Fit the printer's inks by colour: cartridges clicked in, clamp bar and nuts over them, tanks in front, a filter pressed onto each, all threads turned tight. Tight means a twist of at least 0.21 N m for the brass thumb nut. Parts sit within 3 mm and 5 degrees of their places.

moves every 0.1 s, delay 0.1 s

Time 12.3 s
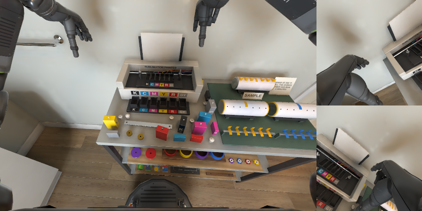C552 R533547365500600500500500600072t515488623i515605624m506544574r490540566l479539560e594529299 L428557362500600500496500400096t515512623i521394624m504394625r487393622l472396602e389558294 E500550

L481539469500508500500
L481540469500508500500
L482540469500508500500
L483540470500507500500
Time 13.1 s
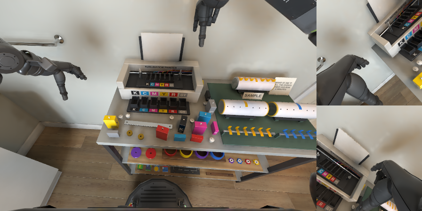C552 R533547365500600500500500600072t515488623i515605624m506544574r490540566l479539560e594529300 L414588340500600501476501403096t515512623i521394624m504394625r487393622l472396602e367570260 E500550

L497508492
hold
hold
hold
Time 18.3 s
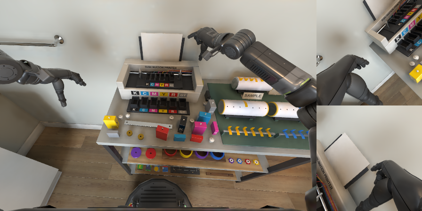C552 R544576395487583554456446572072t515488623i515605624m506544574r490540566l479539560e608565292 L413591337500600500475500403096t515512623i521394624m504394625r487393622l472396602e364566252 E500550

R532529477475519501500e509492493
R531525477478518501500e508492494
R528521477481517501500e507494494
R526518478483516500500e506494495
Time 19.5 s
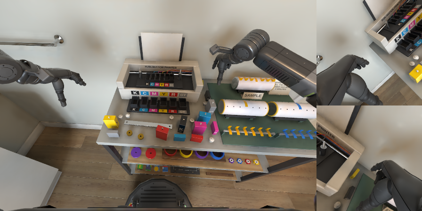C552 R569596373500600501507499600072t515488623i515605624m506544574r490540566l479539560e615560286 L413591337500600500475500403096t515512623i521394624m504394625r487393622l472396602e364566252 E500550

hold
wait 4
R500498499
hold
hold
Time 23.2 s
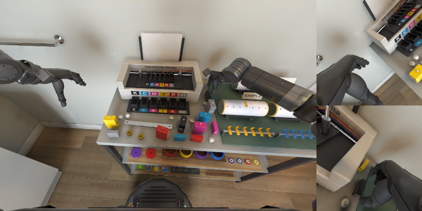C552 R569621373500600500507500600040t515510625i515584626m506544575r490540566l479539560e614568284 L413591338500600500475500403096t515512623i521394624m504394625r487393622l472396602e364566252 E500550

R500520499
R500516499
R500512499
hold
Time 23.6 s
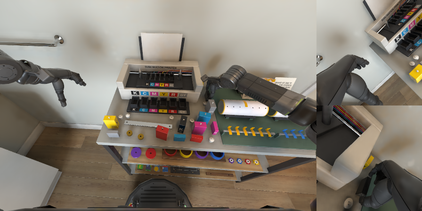C552 R569629373500600500506500600040t515510625i515584626m506544575r490540566l479539560e613572284 L413591338500600500475500403096t515512623i521394624m504394625r487393622l472396602e364566252 E500550

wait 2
Rt500502500i500498500
Rt500504500i500496500
Ri500496500
Rt500504500i500495500
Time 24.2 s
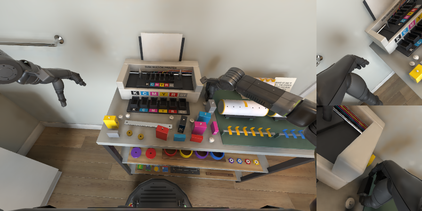C552 R569630373500600500506500600037t515511625i515583626m506544575r490540566l479539560e613573284 L413591338500600500475500403096t515512623i521394624m504394625r487393622l472396602e364566252 E500550

Ri500495500
Rt500503500i500495500
Rt500503500i500495500
Rt500501499i500497499
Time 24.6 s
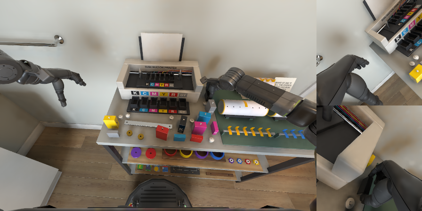C552 R569630373500600500506500600031t515514625i515577626m506544575r490540566l479539560e613572284 L413591338500600500475500403096t515512623i521394624m504394625r487393622l472396602e364566252 E500550

Rt501508499i501491499m500500498r500500498l500501498
Rt501515497i501485497m500500497r500500497l500500497
R501497499t501518497i501484497m500500497
R501488499t501519497i502483497m500500497r500500497l501500497
R500476499i502482496m500500497r500500497
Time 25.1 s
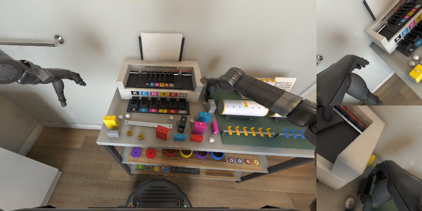C552 R569630373500600500506500600029t515516624i515575625m506544572r490540564l479539557e613572284 L413591338500600500475500403096t515512623i521394624m504394625r487393622l472396602e364566252 E500550

R500460500m500500497l501501498
R500448499m500500497r500500497l500500498e505478502
R501440499e505475502
R500439499i502483497m500500497r500500497l500500498e503476503
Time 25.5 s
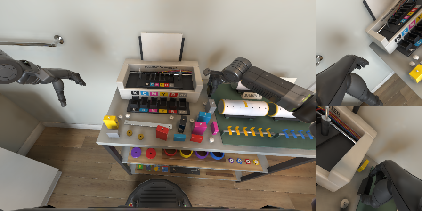C552 R569617373500600500506500600029t515516624i515575625m506544568r491540561l479540555e614567284 L413591338500600500475500403096t515512623i521394624m504394625r487393622l472396602e364566252 E500550

R500439499e500477505
R496441500500500500500m500500497r499501498l500501498e497478507
R482450503e488482515
R465465506m500501498l500501499e478486524
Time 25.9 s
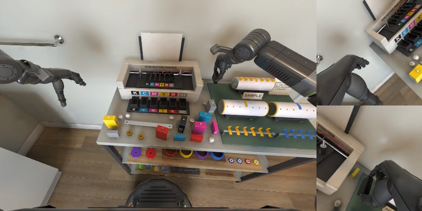C552 R569593373500600500506500600029t515516624i515575625m506544565r491540558l479540553e615558286 L413591338500600500475500403096t515512623i521394624m504394625r487393622l472396602e364566252 E500550

R450482509r500501499l500501499e470491529
R443494511e464496531
R440500512e460499530
R440502511m500500499r500502499e458499528
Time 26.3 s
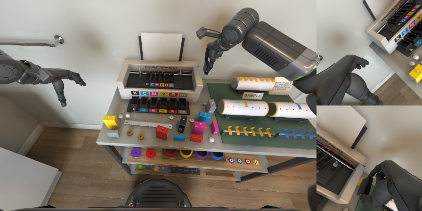C552 R552584376500600500506500600029t515516624i515575625m506545564r490541557l478541551e604554296 L413591338500600500475500403096t515512623i521394624m504394625r487393622l472396602e364566252 E500550

R442501510e457497525
R442501510
R442501510
R442501511
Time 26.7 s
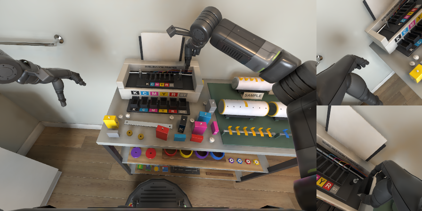C552 R529585381500600500506500600029t515516624i515575625m506545563r490543556l478541551e587553307 L413591337500600500474500403096t515512623i521394624m504394625r487393622l472396602e364566252 E500550

R442501511
R442500511
R441501510e440493507
R444503510e439492503
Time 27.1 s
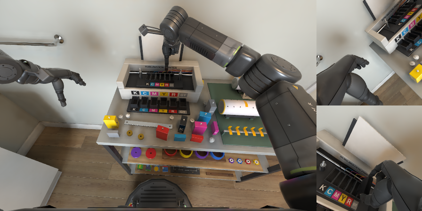C552 R505586386500600499506501600029t515516624i515575625m506545563r490543556l478541551e566552313 L413591337500600500475500403096t515512623i521394624m504394625r487393622l472396602e364566252 E500550

R453515508e449496499
R467528505e462504498
R484533503e480510498
R496528501
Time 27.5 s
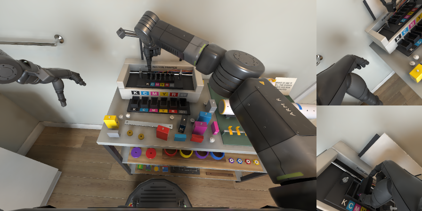C552 R487592389501600500506500600029t515516624i515575625m506545563r490543556l478541551e546551313 L413591337500600500475500403096t515512623i521394624m504394625r487393622l472396602e365566252 E500550

R501517499
hold
hold
hold
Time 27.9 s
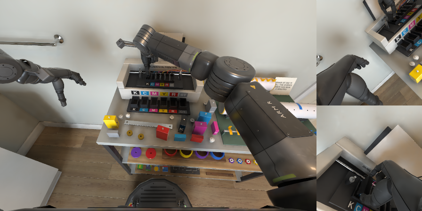C552 R485600390500600500506500600029t515516624i515575625m506545563r490543556l478541551e544554313 L413591337500600500474500403096t515512623i521394624m504394625r487393622l472396602e365566252 E500550

hold
R502500499
R502502499
R501504498
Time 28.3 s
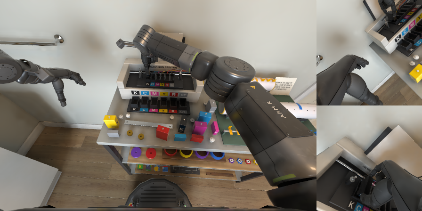C552 R485600390500600500506500600029t515516624i515575625m506545563r490543556l478541551e544554313 L413591337500600500475500403096t515512623i521394624m504394625r487393622l472396602e365566252 E500550

R500504498
R500504498
R501504499
R501505499
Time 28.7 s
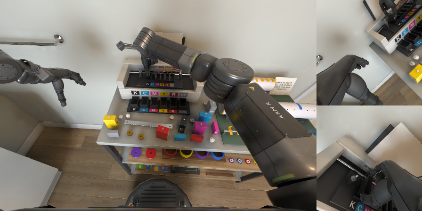C552 R485602390500600500506500600029t515516624i515575625m506545563r490543556l478541551e544555313 L413591337500600500475500403096t515512623i521394624m504394625r487393622l472396602e365566252 E500550

R501505499
R501505499
R501506499500500499500
R502507499
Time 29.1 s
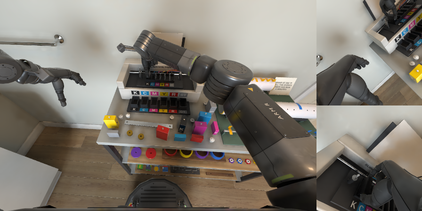C552 R485604390500600500506500600029t515516624i515575625m506545563r490543556l478541551e544556313 L413591337500600500475500403096t515512623i521394624m504394625r487393622l472396602e365566252 E500550

R502509499
R502509499
hold
hold
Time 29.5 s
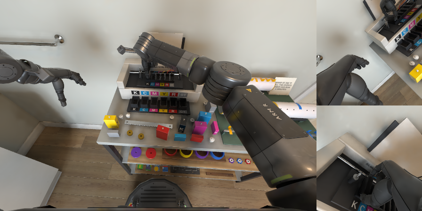C552 R484605390501600501506499600029t515516624i515575625m506545563r490543556l478541551e543557313 L413591337500600500475500403096t515512623i521394624m504394625r487393622l472396602e365567253 E500550

R502503499t500514498i501487498
R502502499t500505500i500495500
R502499499t500499500i500501500
R502496499t500499500
R503488499t500498500i500502500
R502480498500500501500t500498500i500502500
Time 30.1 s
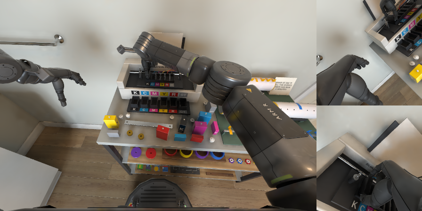C552 R484605390501600500506500600032t515514624i515577625m506545563r490543556l478541551e543557313 L413591337500600500475500403096t515512623i521394624m504394625r487393622l472396602e365566252 E500550

R502476498t500496500i500504500
R501479497i500504500m500500501
R501486498t500499500m500499505r500499502l501498502
Rm500498507r500498506l500498505
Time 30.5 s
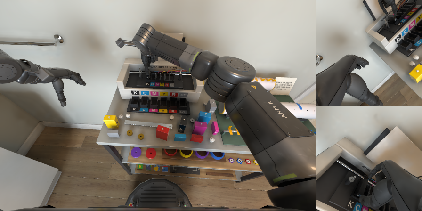C552 R485597389500600500506500600037t515511624i515580625m506545563r490543556l478541551e544554313 L413591337500600500475500403096t515512623i521394624m504394625r487393622l472396602e365566252 E500550

Rm500498508r500498505l500499504
Rt500501500m500500506l500499503
Rm500501504r500498503l500500502
Rm500501503r500498503
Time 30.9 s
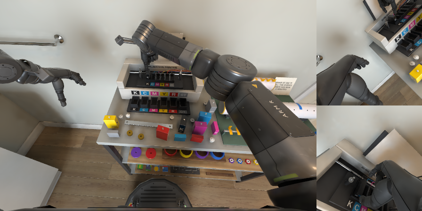C552 R485596389500600500506500600036t515511624i515582625m506543571r490541561l478539555e544553313 L413591337500600500475500403096t515512623i521394624m504394625r487393622l472396602e365566252 E500550

Rr500499503l501500502
R502499499
Rr500501501l501500502
Rr500501501l500500502
Rr500501501
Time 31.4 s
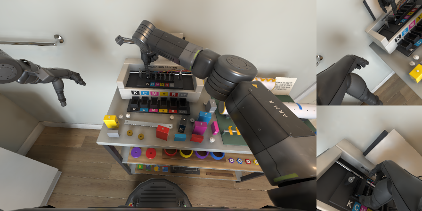C552 R485596389500600500506500600036t515511624i515582625m506544574r490540565l479539558e545553313 L413591337500600500475500403096t515512623i521394624m504394625r487393622l472396602e365566252 E500550

hold
Rr500500501
Rt500505500i500494500
R501500499500501500500t500511500i500489500
Rt500512500i500488500
R501501498t500511500i500487500
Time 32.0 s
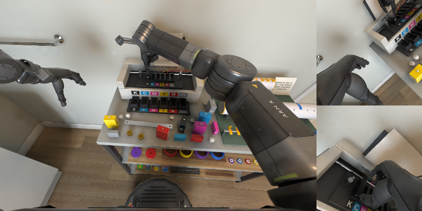C552 R485596389500600500507500600027t515518624i515574626m506543574r490540566l479539559e544553313 L413591337500600500475500403096t515512623i521394624m504394625r487393622l472396602e365566252 E500550

R501501498t500510500i501488500
Rt500510500i500494500
R501501499t500501499i500497499
R501501499t501513496i502484495m500500499r500500499l500500499
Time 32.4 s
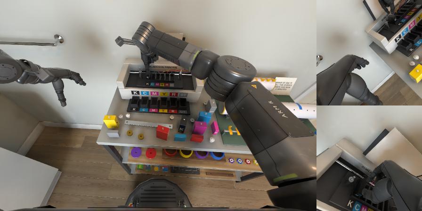C552 R485597389500600500507500600008t515530625i515563626m506543574r490540566l479539559e544553313 L413591337500600500475500403096t515512623i521394624m504394625r487393622l472396602e365566252 E500550

R501501499t500501500i500498500m500500501r499500500l501500500
R501501499t501506499i501494499m500500499
R501501499t502521492i503482491m500500498r500501498l500501498
R501501499t500498501i500502501m500501500r500501500l500500501
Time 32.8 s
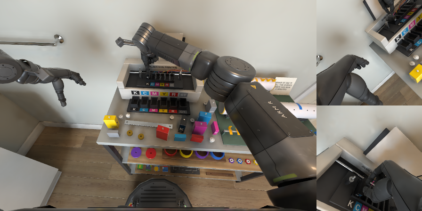C552 R485598389500600500507500600000t515535623i516556624m506544574r490540566l479539559e544554313 L413591337500600500475500403096t515512623i521394624m504394625r487393622l472396602e365566252 E500550

R501500499t501509497i501493497m500500499r500500499l500500499
R501501499t499493503i497510503m500500502r500500501l500500501
Ri498508502
R501501498r500500501l500500501
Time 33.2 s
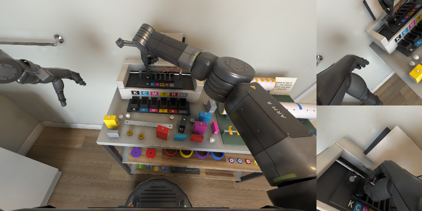C552 R485599389500600500507500600000t515538623i517554624m506544574r490540565l479539559e544554313 L413591337500600500475500403096t515512623i521394624m504394625r487393622l472396602e365566252 E500550

R501501498
R501503499
R501504499
R501505499e499501499
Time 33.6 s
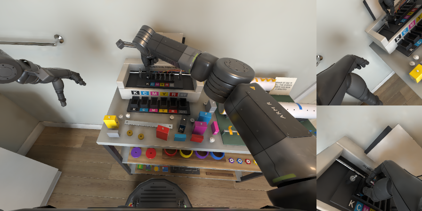C552 R485600389500600500507500600004t515533625i516560625m506544575r490540566l478539560e544555313 L413591337500600500475500403096t515512623i521394624m504394625r487393622l472396602e365566252 E500550

R502507499i499501500e499501500
R502510499e500502499
R503512499
R503514499
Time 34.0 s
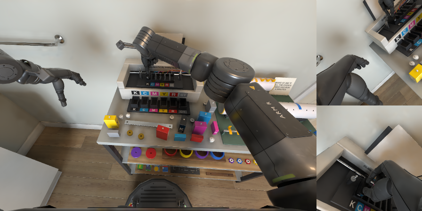C551 R484600390500600501507499600004t514533625i516560625m506544575r490540566l478539560e544555314 L413591338500600501475501403096t515512623i521394624m504394625r487393622l472396602e365567253 E500550

R504516500i499502501
R504518500t501500499
R504520500t501501499
R504522499t501502499i499505502
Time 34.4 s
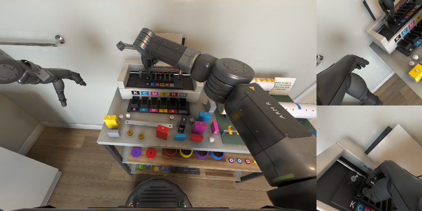C551 R484601391500600502507498600005t515531625i516558625m506544575r490540566l478539560e544555314 L413591338500600501475501403096t515512623i521394624m504394625r487393622l472396602e365567254 E500550

R503523499
R502524499t501500500i500501500
R502526499t501505499i501495498m500500498r500500499l501500499
R501501503499500500500t502510498i502490497m500500497r500500497l501500497
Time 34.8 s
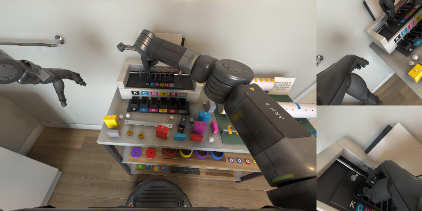C551 R484602391499600503507498600004t515533623i516560625m506544575r490540566l478539560e544556315 L413591338500600501475501403096t515512623i521394624m504394625r487393622l472396602e364567254 E500550

Rt502511497i502487496
Rm500500497r500500497
Rt501506498m500500497r500500497l501500497
R502500498501500500500m500500497
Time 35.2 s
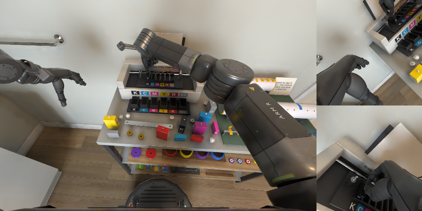C552 R485602390499600501507499600000t515540622i517551623m506544571r490540563l479539557e545556312 L413591337500600500475500403096t515512623i521394624m504394625r487393622l472396602e365566252 E500550

Rm500500497r500500497
R501496498t499489503i498513503m500500502r500501504l500501504
R501485499500500501500t499483503i498518503m500501503
R506474499500501502500t499478502i498522502
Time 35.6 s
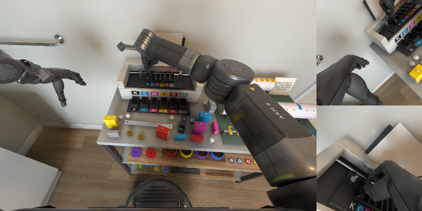C552 R485601390499600502507498600000t515537623i516556624m506544570r490540562l479540556e545556313 L413591337500600500475500403096t515512623i521394624m504394625r487393622l472396602e365566252 E500550

R521469500501502505500t500479500i499520500m500500502r500500502l500500502
R538474500501503507500t500483500i500516500l500499501
R554485502500503508500e555499499
R560494502500502508500i500505500m500499502e558503495
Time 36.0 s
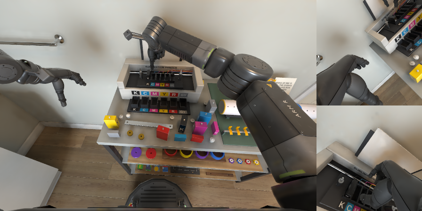C552 R494591391493600503510498599035t515513624i515581625m506544573r490541566l479540560e554553314 L413591337500600500475500403096t515512623i521394624m504394625r487393622l472396602e365566252 E500550

R563499503500502507500e556507491
R562500502501502507500e553508488
R562500502501502507500e550508485
R563499502500502507500e546508483
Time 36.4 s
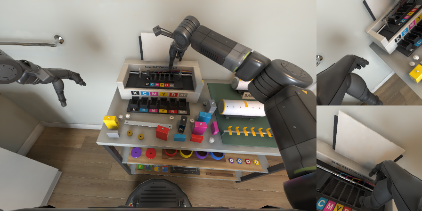C552 R517591392483598504513498599039t515509625i515584625m506543574r490540566l479539560e576555310 L413591337500600500475500403096t515512623i521394624m504394625r487393622l472396602e364566252 E500550

R563499503500502507500e542508481
R563500503501502507500e539505481
R564500502501502506500
R563501502501502506500
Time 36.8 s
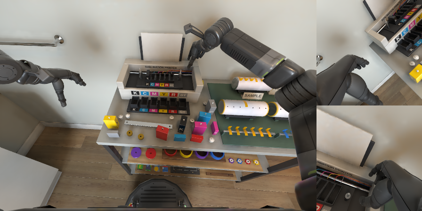C552 R541591393474596506516499599039t515509625i515584625m506543574r490540566l479539560e593558303 L413591337500600500475500403096t515512623i521394624m504394625r487393622l472396602e364566252 E500550

R561504502501503506500
R555515502501503507500
R539532501501502507500
R522548501501502507500
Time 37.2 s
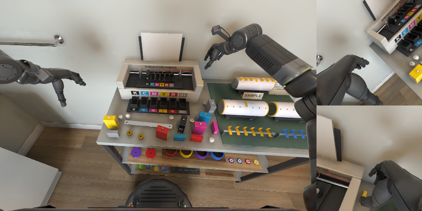C552 R563595395466594508519499598039t515509625i515584625m506543574r490540566l479539560e604561295 L413591337500600500475500403096t515512623i521394624m504394625r487393622l472396602e364566252 E500550

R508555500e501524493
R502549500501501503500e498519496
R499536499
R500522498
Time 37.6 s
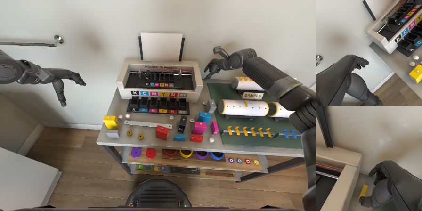C552 R566615395461591509521499598039t515509625i515584625m506543574r490540566l479539560e606570292 L413591338500600500475500403096t515512623i521394624m504394625r487393622l472396602e364566252 E500550

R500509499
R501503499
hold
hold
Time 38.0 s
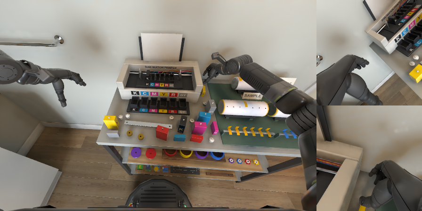C552 R566619395461591509521499598039t515509625i515584625m506543574r490540566l479539560e605572292 L413591337500600500475500403096t515512623i521394624m504394625r487393622l472396602e364566252 E500550

R499496491499500496500
R498494482498499492500
R498491471497499489500
R498492466497499488500
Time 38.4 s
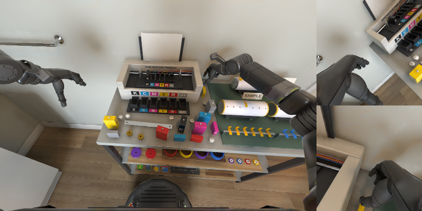C552 R566618391467594508520499598039t515509625i515584625m506543574r490540566l479539560e607571290 L413591337500600500475500403096t515512623i521394624m504394625r487393622l472396602e364566252 E500550

R498498473497499489500
R498504484498499492500
R499505494498499496500
R500502498
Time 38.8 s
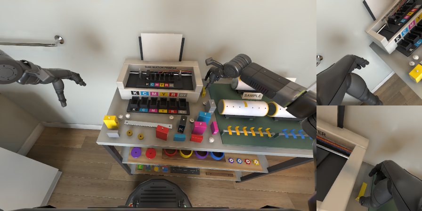C552 R565618382479598504519500598039t515509625i515584625m506543574r490540566l479539560e611569287 L413591338500600500475500403096t515512623i521394624m504394625r487393622l472396602e364566252 E500550

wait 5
R500499499
hold
R500500499
hold
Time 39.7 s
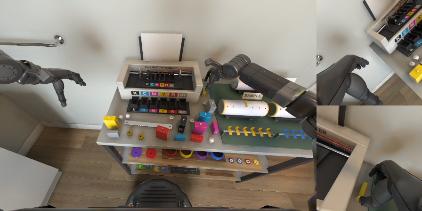C552 R565618382480598503519501598039t515509625i515584625m506543574r490540566l479539560e611569287 L413591338500600500475500403096t515512623i521394624m504394625r487393622l472396602e364566252 E500550

hold
hold
R500506498
R501515498
R501522498501499500500
